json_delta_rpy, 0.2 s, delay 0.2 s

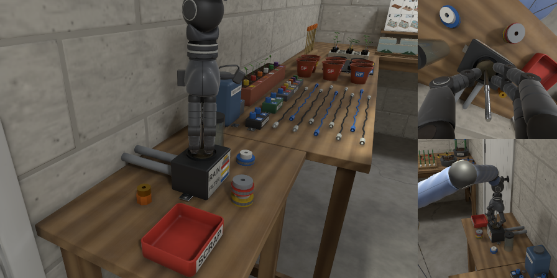R 697 54 108, -2 3 -100, -70 71 3, 22, tips 0 -24 175, 15 21 178, -15 19 178. Camera 272 492 398, 61 -67 -42, -73 -68 2

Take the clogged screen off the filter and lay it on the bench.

{"arm": {"position": {"x": 0.2, "y": -0.5, "z": 28.9}, "grip": 0.05}}
